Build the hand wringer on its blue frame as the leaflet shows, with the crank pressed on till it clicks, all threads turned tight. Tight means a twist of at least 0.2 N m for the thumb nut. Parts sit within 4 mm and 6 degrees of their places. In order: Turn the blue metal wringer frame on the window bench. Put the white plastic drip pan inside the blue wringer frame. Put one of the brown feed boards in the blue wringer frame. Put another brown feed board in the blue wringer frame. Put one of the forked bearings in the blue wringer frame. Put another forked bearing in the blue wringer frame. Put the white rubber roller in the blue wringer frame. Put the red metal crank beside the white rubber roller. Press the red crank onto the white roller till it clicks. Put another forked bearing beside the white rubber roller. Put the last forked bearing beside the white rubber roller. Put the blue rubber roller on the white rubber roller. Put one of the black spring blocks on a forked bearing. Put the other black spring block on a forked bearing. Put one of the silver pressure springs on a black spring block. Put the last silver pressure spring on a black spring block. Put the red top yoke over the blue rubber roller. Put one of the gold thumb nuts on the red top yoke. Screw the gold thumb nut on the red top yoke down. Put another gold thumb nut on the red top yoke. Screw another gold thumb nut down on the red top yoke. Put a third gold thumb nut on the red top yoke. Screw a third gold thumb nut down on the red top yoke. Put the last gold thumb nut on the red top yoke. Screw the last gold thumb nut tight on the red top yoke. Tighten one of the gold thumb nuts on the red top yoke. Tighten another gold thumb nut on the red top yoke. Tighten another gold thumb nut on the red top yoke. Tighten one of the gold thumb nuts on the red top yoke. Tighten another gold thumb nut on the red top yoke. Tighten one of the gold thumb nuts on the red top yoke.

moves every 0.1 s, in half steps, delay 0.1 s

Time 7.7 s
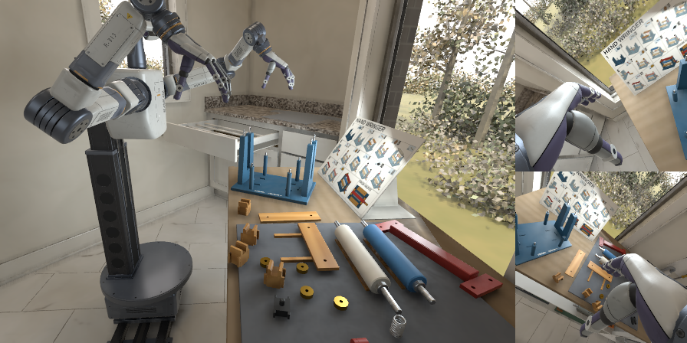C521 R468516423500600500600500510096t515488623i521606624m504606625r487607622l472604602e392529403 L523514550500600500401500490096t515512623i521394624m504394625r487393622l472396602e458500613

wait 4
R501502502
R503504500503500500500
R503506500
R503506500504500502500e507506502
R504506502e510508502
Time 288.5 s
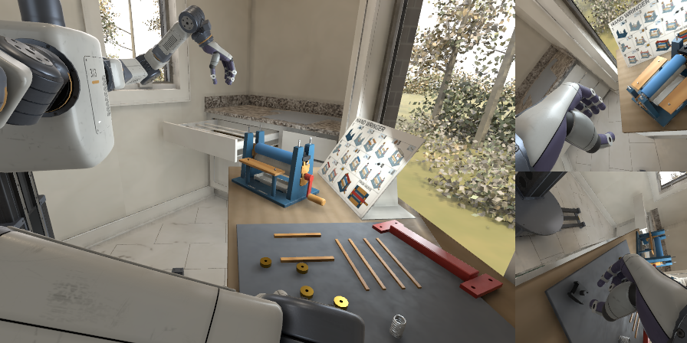C521 R511591311533592520449500586014t514526625i515567626m507544574r490541566l478539559e441508272 L468510520500600500412500453042t515482625i521425625m504424625r488424622l473422609e386504546

R500540500
R500532500
R499518498
hold
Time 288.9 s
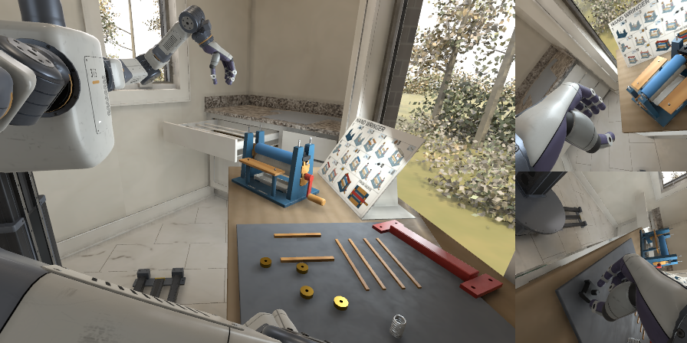C521 R511598311533592520449500586014t514526625i515567626m507544574r490541566l478539559e443511273 L468510520500600500412500453042t515482625i521425625m504424625r488424622l473422609e386504546

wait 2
Rt501507500i501493500
hold
Rt500506500i500492500
Rt500505500i500493500
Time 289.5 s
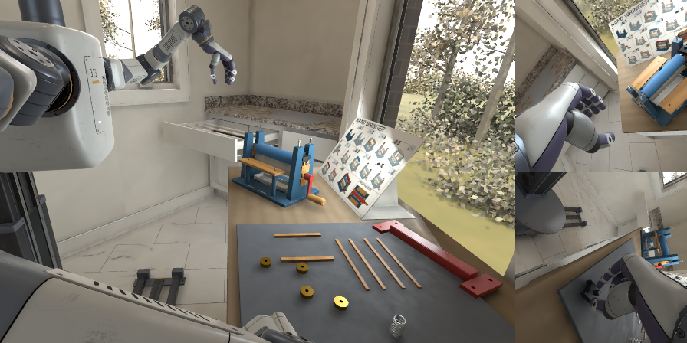C521 R511598311533592520449500586005t515532625i516561626m507544574r490541566l478539559e443511273 L468510520500600500412500453042t515482625i521425625m504424625r488424622l473422609e386504546

Rt500505500i501493500
hold
Rt500505498i501493497
Rt501509497i502489496m500500497r500500498l501501498
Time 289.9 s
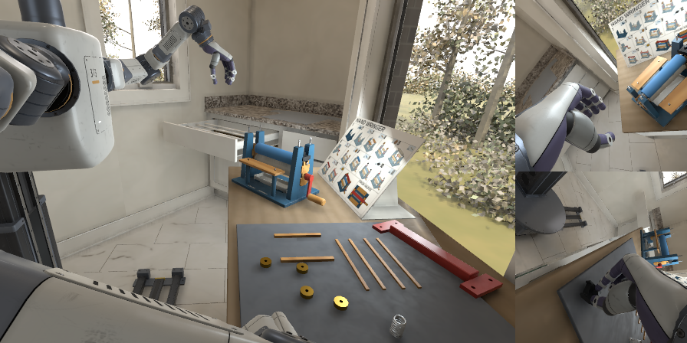C521 R511598311533592520449500586001t515534625i516557627m507544574r490541566l478539559e443511273 L468510520500600500412500453042t515482625i521425625m504424625r488424622l473422609e386504546

Rt501513495i502486494r500500497
Rm500500497l501501497
R500494500m500500497r500500497
R500482500m500500497r500500497l500500498
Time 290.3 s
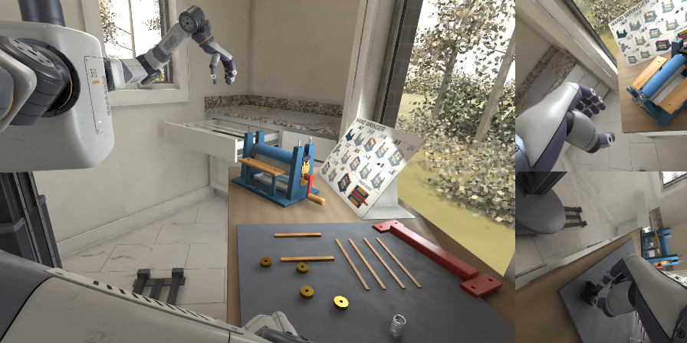C521 R511598311533592520449500586003t515533625i516557626m507544571r490541563l479540557e443511273 L468510520500600500412500453042t515482625i521425625m504424625r488424622l473422609e386504546

R500466500
R500456500500498500500m500500497r500500497l500500498
R500452500
R500458500m500500497r500501497l500501498
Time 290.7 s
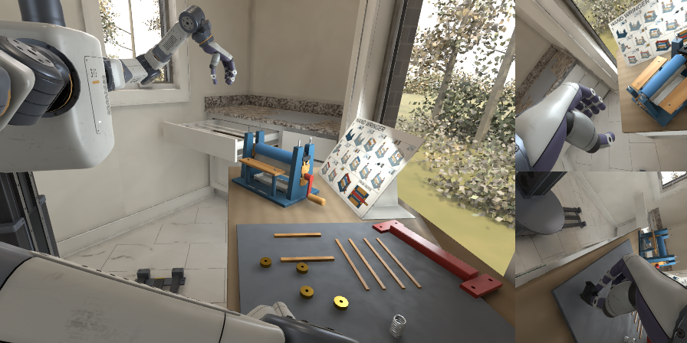C521 R511591311533592520449500586003t515532625i516557626m507544567r490541560l479540554e440508272 L468510520500600500412500453042t515482625i521425625m504424625r488424622l473422609e386504546

R500470500
Rm500500497r500501498l500501498
hold
hold
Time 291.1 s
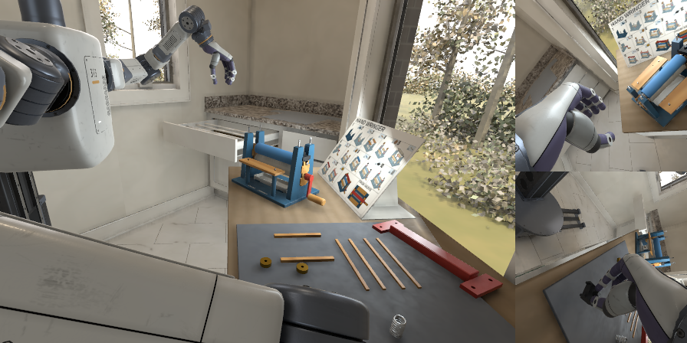C521 R511586310533592520448500586003t515532625i516557626m507544564r490542557l478541552e439507272 L468510520500600500412500453042t515482625i521425625m504424625r488424622l473422609e386504546

Rm500501499r500501499l500501499
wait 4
B500500503
B500500510
B500500522
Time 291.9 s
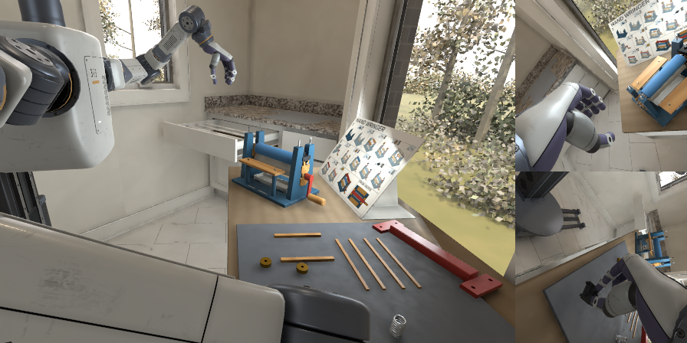C521 R512587311533592520448500585003t515532625i516557626m507545563r490543556l478542551e441507272 L468510520500600500412500452042t515482625i521425625m504424625r488424622l473422609e384504546

R500500503 B500500534
R500500503 B500500545
B500499555
B500499564
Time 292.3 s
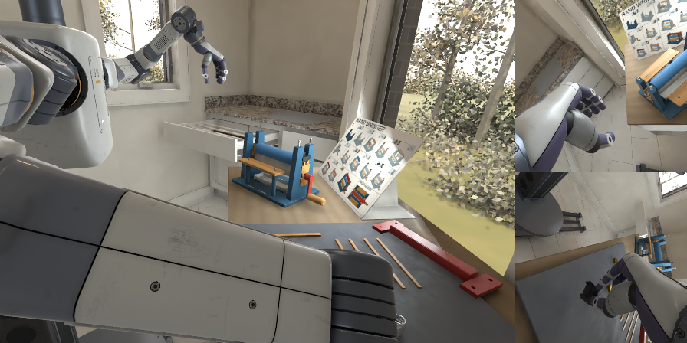C521 R520587326531592524439500579003t515532625i516557626m507545563r490543556l478542551e456507280 L455510529500600500418500443042t515482625i521425625m504424625r488424622l473422609e367504545

B500499571
B500500576
B499499580
B499499581
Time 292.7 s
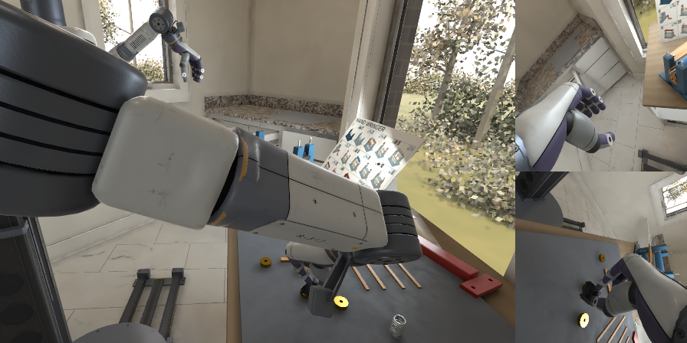C521 R533587356525592530424500565003t515532625i516557626m507545563r490543556l478542551e480507299 L427510541500600500431500427042t515482625i521425625m504424625r488424622l473422609e336504538

B500499581
B500500580
B499500577
B499499572
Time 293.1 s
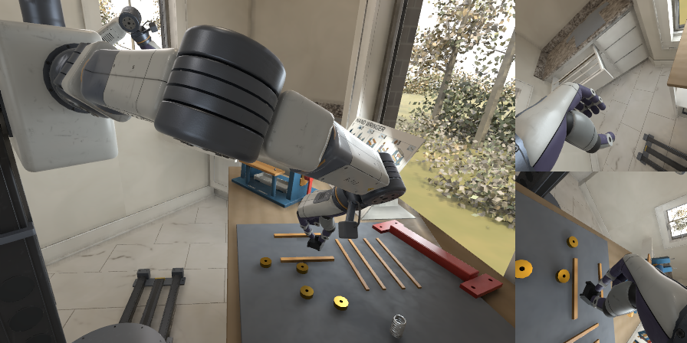C521 R540587392517592535411500546003t515532625i516557626m507545563r490543556l478542551e501507324 L394510547500600500450500413042t515482625i521425625m504424625r488424622l473422609e306504524

B500499565
B500500556
B500500547
B500500535
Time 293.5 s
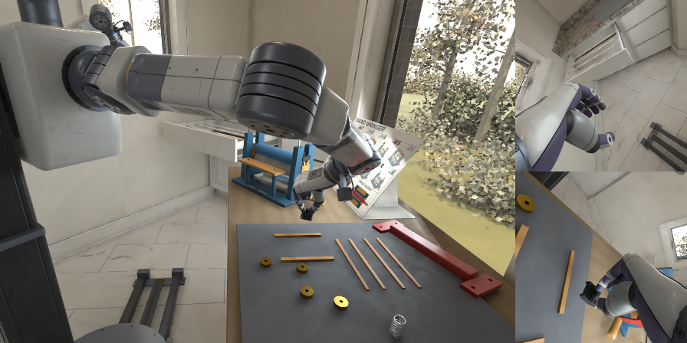C521 R539587420511592537404500529003t515532625i516557626m507545563r490543556l478542551e512507346 L367510547500600500466500406042t515482625i521425625m504424625r488424622l473422609e286504509

B500500523
B500500512
hold
hold
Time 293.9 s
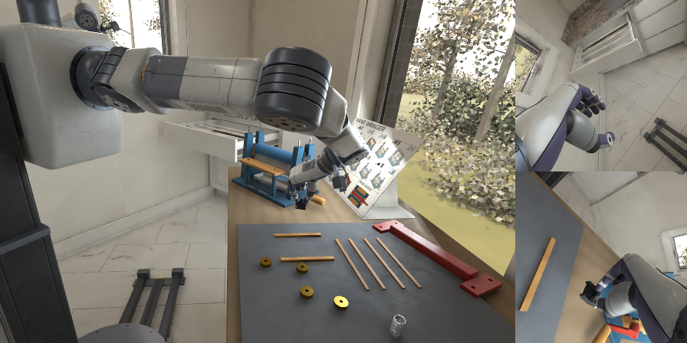C521 R537587430509592538403500523003t515532625i516557626m507545563r490543556l478542551e515507351 L358510546500600500472500404042t515482625i521425625m504424625r488424622l473422609e282504505

hold
hold
hold
R500476500
